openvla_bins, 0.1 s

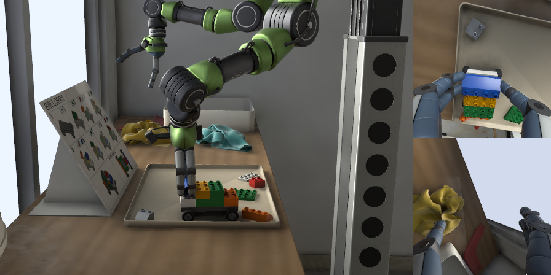R -254 -238 1986, -59 78 23, -77 -62 14, 126, tips 0 -75 146, 12 74 147, -12 74 147. L -48 105 1244, 3 98 20, -9 -20 98, 57, tips 0 36 145, 12 -38 147, -12 -38 147. Base. Camera 453, 1 -98 -22

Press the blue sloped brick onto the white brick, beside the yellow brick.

128 128 128 128 128 128 255 128 128 128 128 128 128 128 128 128 128 129 128 128 128 128 85 128 128 128 128 128 128 128 128 128 128 128 128
